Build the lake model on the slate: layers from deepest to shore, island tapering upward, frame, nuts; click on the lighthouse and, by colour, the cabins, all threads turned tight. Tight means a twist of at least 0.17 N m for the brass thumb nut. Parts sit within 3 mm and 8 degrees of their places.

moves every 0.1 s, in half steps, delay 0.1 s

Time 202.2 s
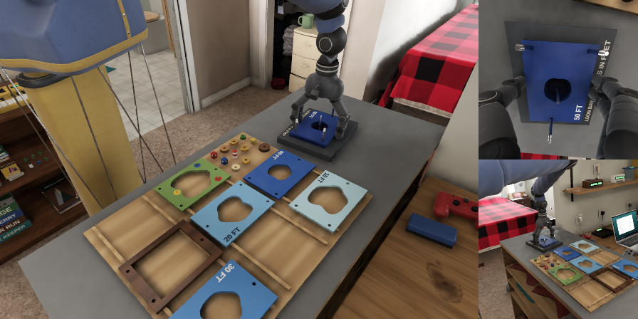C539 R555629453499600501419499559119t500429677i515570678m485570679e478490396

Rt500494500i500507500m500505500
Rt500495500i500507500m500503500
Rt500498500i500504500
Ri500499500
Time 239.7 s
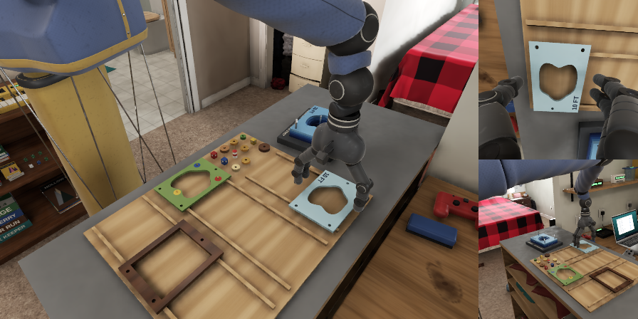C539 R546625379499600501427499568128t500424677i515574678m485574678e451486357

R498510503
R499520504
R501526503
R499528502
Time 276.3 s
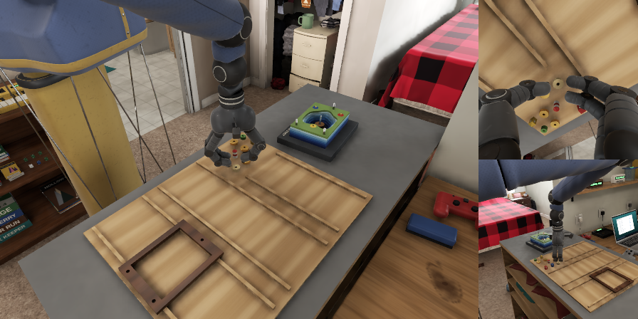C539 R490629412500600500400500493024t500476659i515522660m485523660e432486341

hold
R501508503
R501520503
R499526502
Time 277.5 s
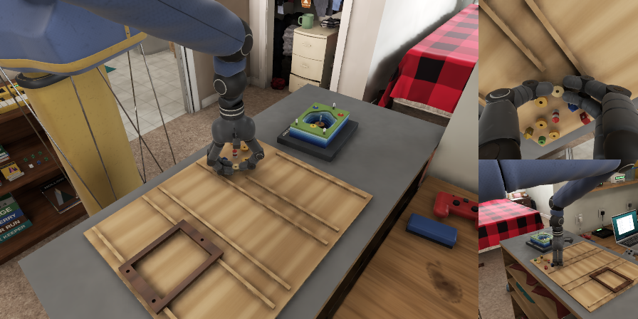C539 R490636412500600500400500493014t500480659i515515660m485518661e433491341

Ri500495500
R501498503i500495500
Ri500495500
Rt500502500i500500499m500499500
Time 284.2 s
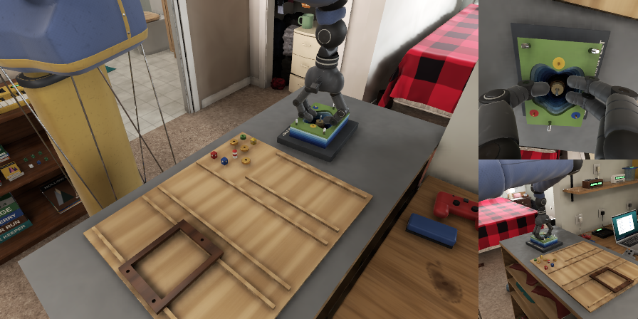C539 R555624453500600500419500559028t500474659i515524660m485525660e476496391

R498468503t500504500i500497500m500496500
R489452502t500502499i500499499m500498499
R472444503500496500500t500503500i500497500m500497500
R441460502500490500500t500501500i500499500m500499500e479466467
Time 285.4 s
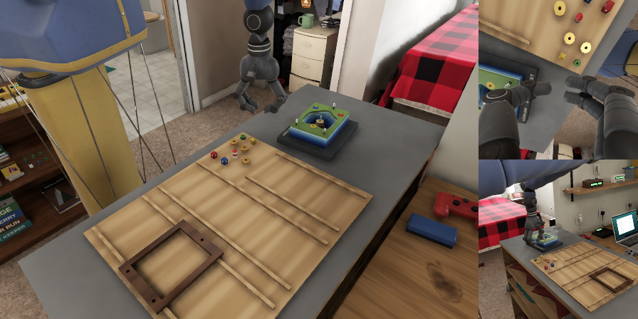C539 R506615453502600500407502537021t500478659i515520660m485520660e460484368

R447562501501492503500
R472556503
R489536502
R496516502
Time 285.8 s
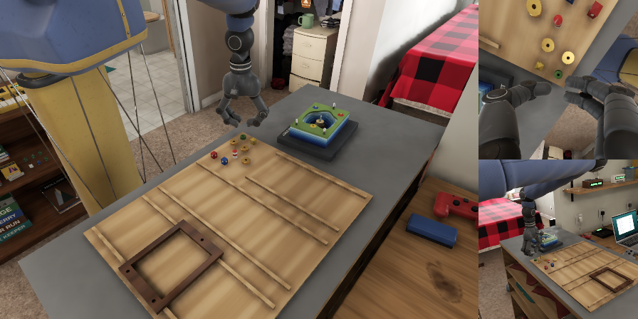C539 R496627453500600501405500532021t500478659i515521660m485521660e458492364

hold
hold
hold
R501510503
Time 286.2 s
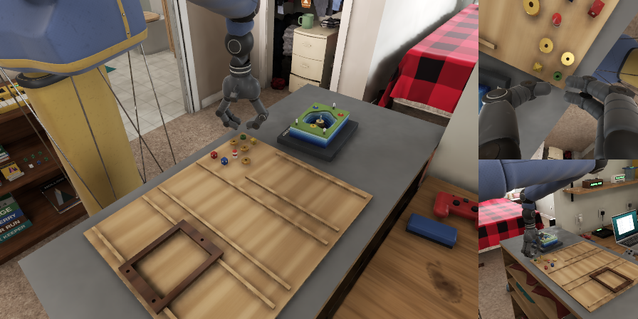C539 R496628453500600501405500532021t500478659i515521660m485521660e459494365

R503522502
R501526503
R501524503
R501520503
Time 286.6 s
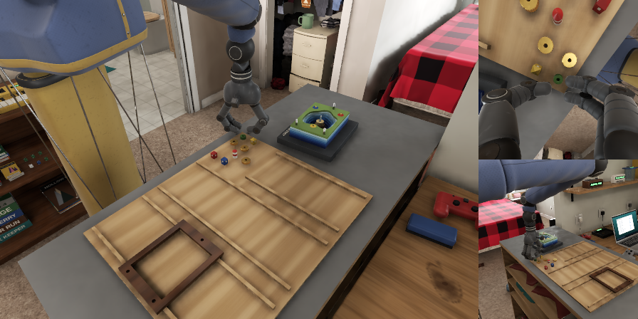C539 R496634453500600501405500532021t500478659i515520660m485521660e459498365

R498514503t500505500i500496500m500495500
R498506503i500495500
Rt500505500i500495500m500494500
R499498502t500504500i500495500m500494500
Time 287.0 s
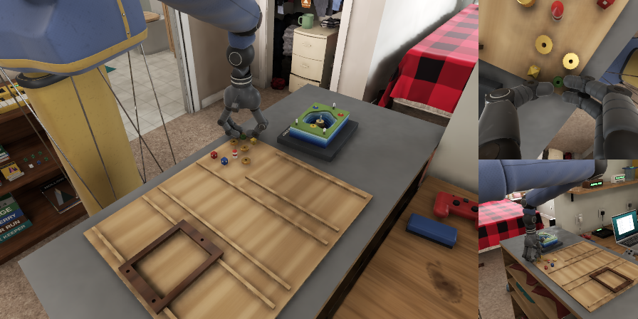C539 R496636454500600501405500532013t500482659i515517660m485517660e460500365

Rt500503500i500495500m500495500
Rt500498500i500500499m500494500
Rt500498499i500500499m500494499
Rt500502498i500498499m500499499
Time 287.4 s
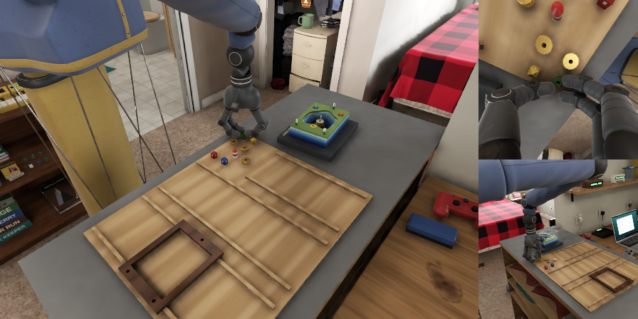C539 R496636453500600501405500532008t500482659i515515660m485510661e460500365

Rt500505498i500496499m500500499
Rt500506497i500495498m500499498
Ri500494497
Rt500505498i500493497
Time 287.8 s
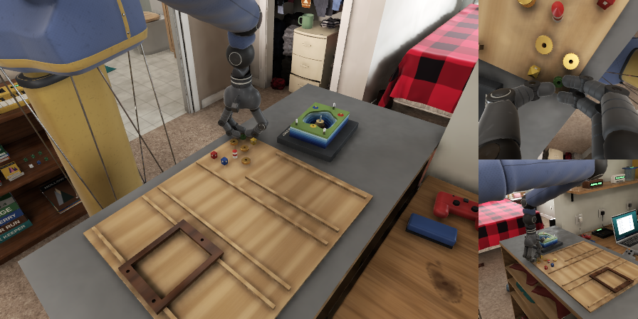C539 R496636453500600501405500532006t500483658i515515661m485508659e460500365

hold
hold
R499496502
R499488502
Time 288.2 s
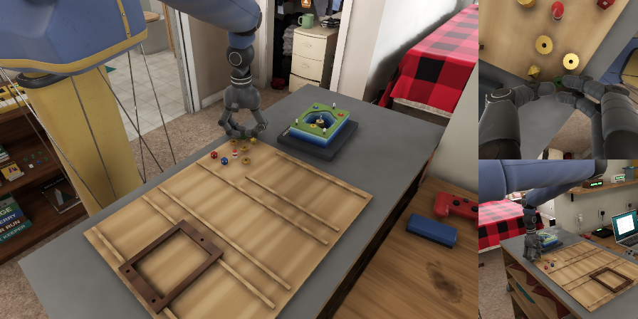C539 R496636453500600501405500532006t500484659i515516661m485507658e460500365

R501472503e498478499
R504446505
R513424506
R534420506499504502500
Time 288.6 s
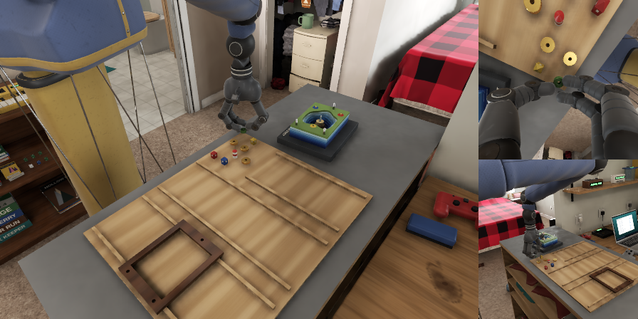C539 R497628454500600501405500532005t500484659i515516661m485507658e459494365

R561424506499510502500
R590448509500514500500e520468532
R610472507500516500500
R622488508500516500500
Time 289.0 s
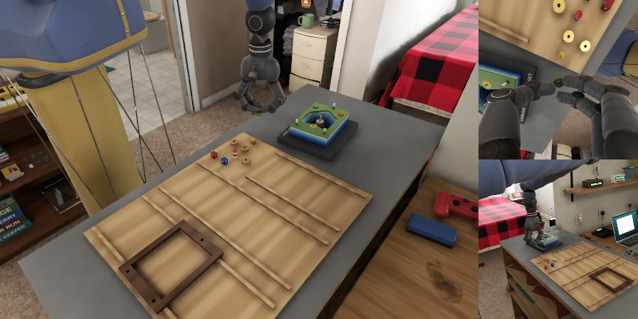C539 R513614454500600500408500539005t500484659i515516661m485507658e461485369

R622496511498518499500
R622498511498518499500
R618498510499516497500e543514569
R609504509499516497500e540518567
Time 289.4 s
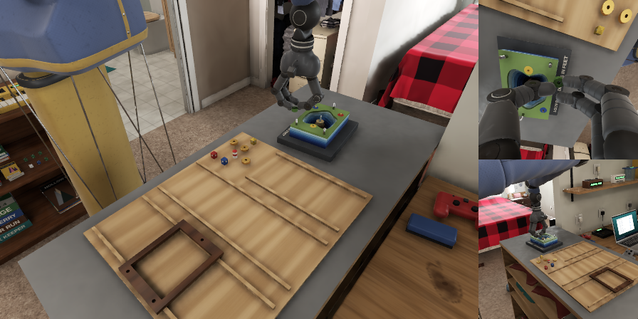C539 R544613456499600501415499552005t500484659i515516661m485507658e473487385

R591512507499514497500e534524561
R559520505499508497500
R528520504498504496500
R509512501
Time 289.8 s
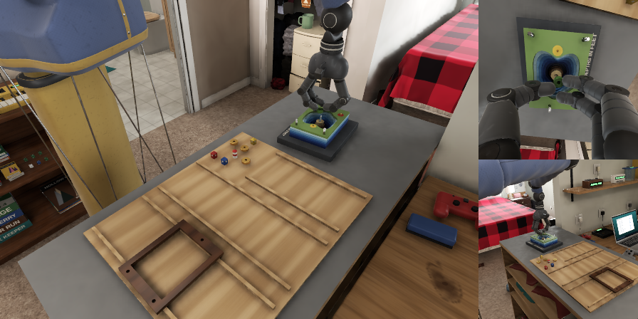C539 R558617457499600500419499559005t500484659i515516661m485507658e478491395

hold
hold
Ri500492495
R498500503500500500500
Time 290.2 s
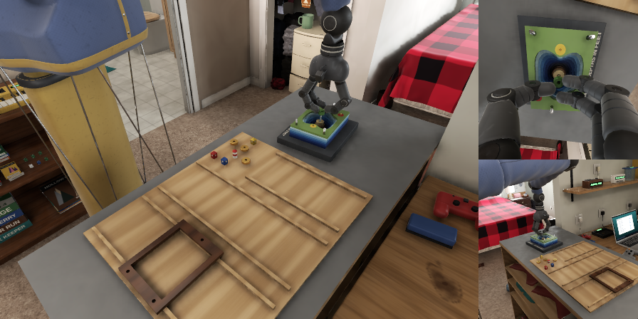C539 R558618457500600500419500559005t500484659i515516661m485507658e478491395

hold
hold
R498498503
hold
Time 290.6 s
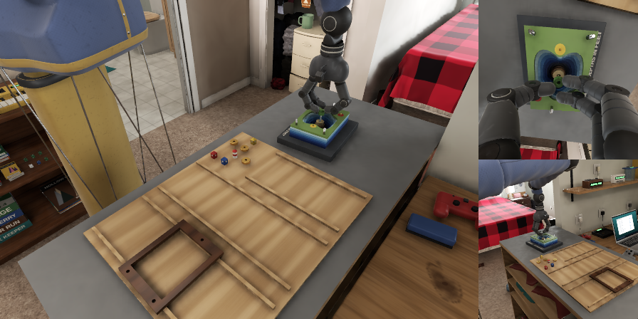C539 R558618457500600500419500559005t500484659i515515661m485507658e478492395

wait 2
R499500502
R498504503
R498504503
R498504503
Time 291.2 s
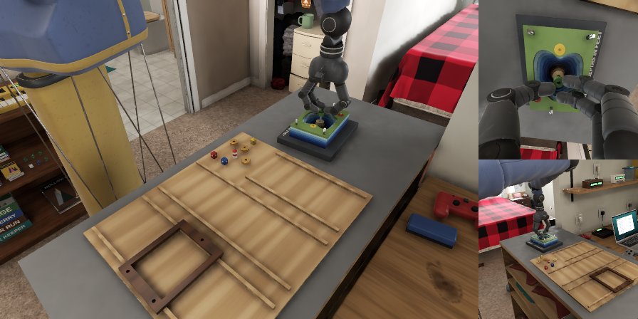C539 R558619457500600500419500559005t500484659i515515661m485507658e478492395

R499504502
R499504502
R498504503
R498504503
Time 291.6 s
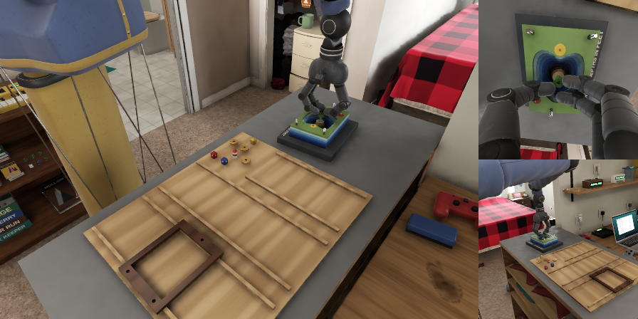C539 R558620457500600500419500559006t500484659i515515661m485507658e478493395

R498504503
hold
hold
hold
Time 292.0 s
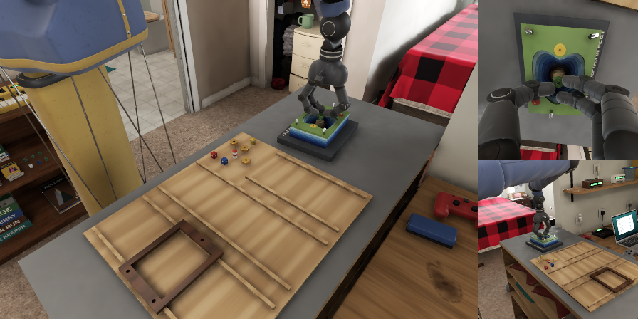C539 R558621457500600500419500559006t500483659i515515661m485507658e478494395

R498504503
R498508503
R498510503
R498510503t500504498i500494497
R498506503t500501499i500498499
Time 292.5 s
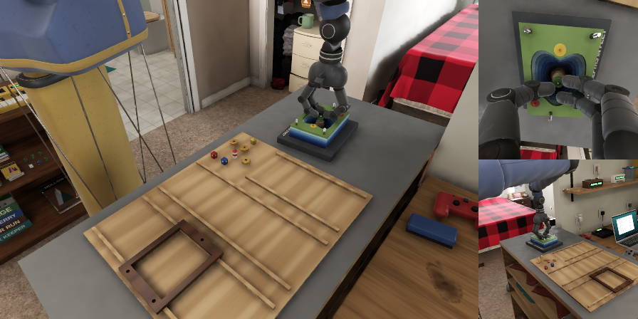C539 R558623457500600500419500559006t500483659i515515660m485507658e478495395

Rt500499500i500501500m500501500
Rt500498500i500502500m500502500
Rt500496500i500504500m500504500
Rt500493500i500507500m500511501
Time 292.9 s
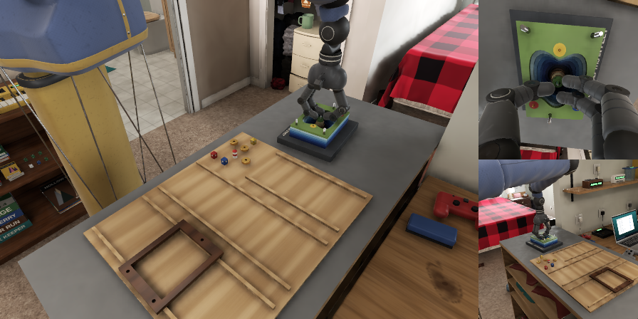C539 R558624457500600500419500559007t500482659i515516660m485508658e478496396

Rt500495500i500505500m500511502
Rm500509502
hold
Rt500501499
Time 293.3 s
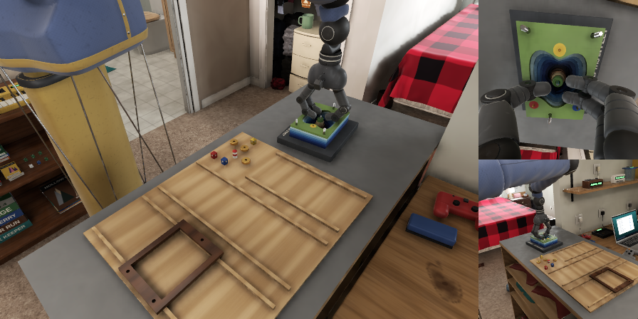C539 R558624457500600500419500559022t500476659i515522660m485519660e478496395

hold
Rm500501500
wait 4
R501496503
hold
R499496502
hold
hold
R499482502
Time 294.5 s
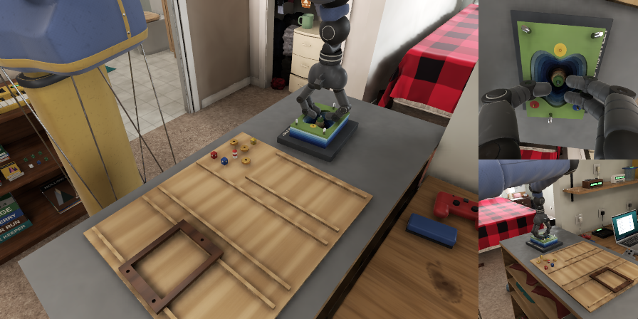C539 R558624457500600500419500559022t500477658i515522660m485522660e478495395

R499464502502500501500t500496501i500504500m500504500
R495440497t500487501i500512500m500513500
R486426488t500484507i500520512m500520512
R465438465499502502500t500480516i500519516m500519516
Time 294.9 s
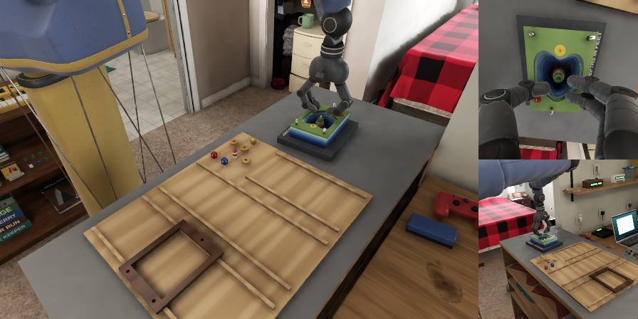C539 R558616456500600501419499559032t500472659i515526661m485526660e477491394

R444462439t500473516i500524514m500524514e462470437
R430482421502502501500t500471509i500524506m500524506e448480416
R423494409502502501500t500472503i500523502m500523502
R415500404499504502500t500476500i500522501m500521501
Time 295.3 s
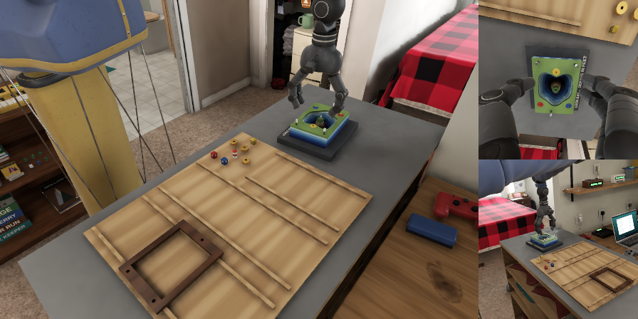C539 R545607442500600501420499560102t500436677i515560678m485560678e464483373

R415498404t500486499i500518500m500518500
R417498407499502502500t500492500e423494413
R417498407t500497500e420494419
R417496407501504503500e412498419
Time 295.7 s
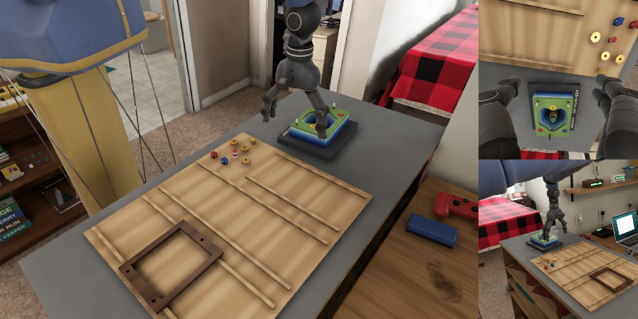C539 R528607422500600501421500561140t500417677i515580678m485580678e451482358

R417498405t500501500e411498425
R416500402499504502500e407496430
R417498405
R416496406499502502500
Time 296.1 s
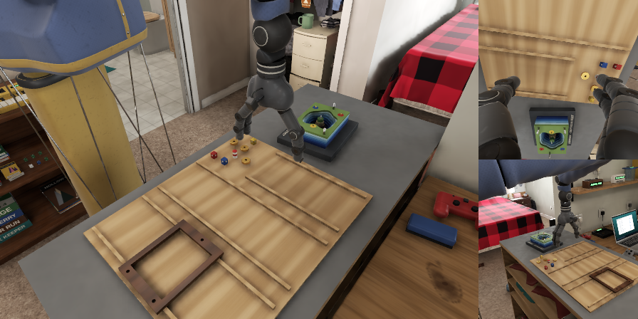C539 R510607401500600501423499563142t500417677i515581678m485581678e430480340

R418496406499504502500
R417498405e394504447
R417498405499502502500e392500453
R417496405499504502500e390508456
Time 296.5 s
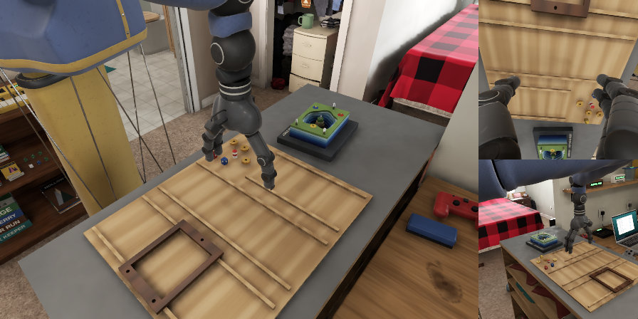C539 R491607379500600501424499565142t500417677i515581678m485581678e406481327

R417498407e387508461
R417498407500502500500e387510469
R418500406499504502500e391514474
R422510411e405520481
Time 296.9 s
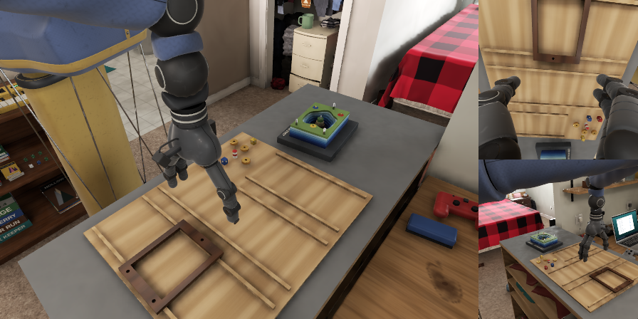C539 R471607355500600502425499567142t500417677i515581678m485581678e374483317

R428528420497502501500e416528486
R447552442e446530491
R466568464500502500500
R485556483
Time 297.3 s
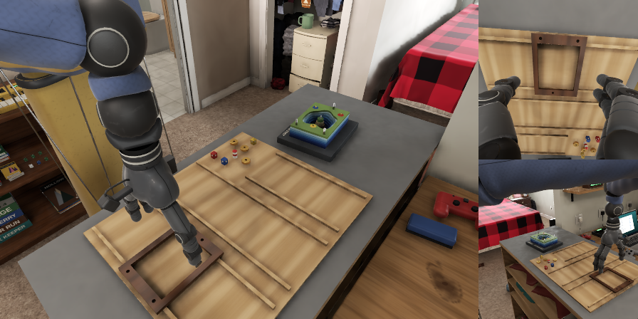C539 R457617340499600501426499568142t500417677i515581678m485581678e361489315

R493538496
R498516503
hold
hold
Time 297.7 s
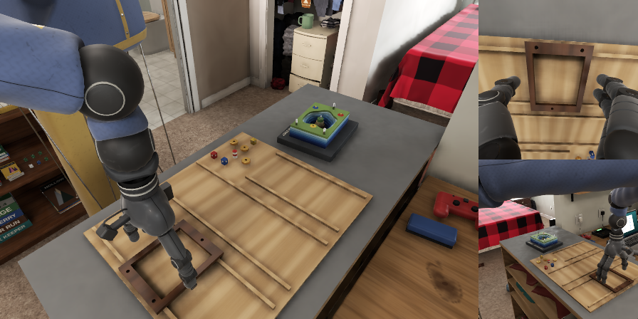C539 R456624338499600502427498568142t500417677i515581678m485581678e361491315

hold
hold
hold
hold
hold
